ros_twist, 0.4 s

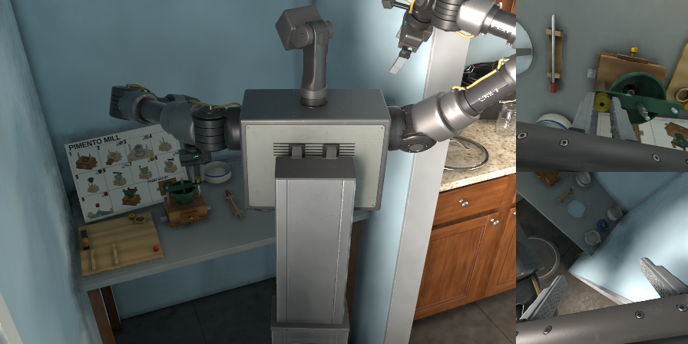R 217 -226 714, 52 20 -83, 85 -22 48, 110. L 446 399 153, 0 0 -100, -34 94 0, 24. Base. Camera -1101 55 1201, 83 6 -55, 6 -100 -3

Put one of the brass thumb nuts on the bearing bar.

right_twist: {linear: {x: 0.000, y: 0.000, z: 0.000}, angular: {x: 0.00, y: 0.00, z: 0.00}}
right_gripper: {position: 0.110}
left_twist: {linear: {x: 0.000, y: 0.002, z: -0.005}, angular: {x: 0.00, y: 0.00, z: 0.00}}
left_gripper: {position: 0.000}
cmd_vel: {linear: {x: 0.000, y: 0.000}, angular: {z: 0.000}}
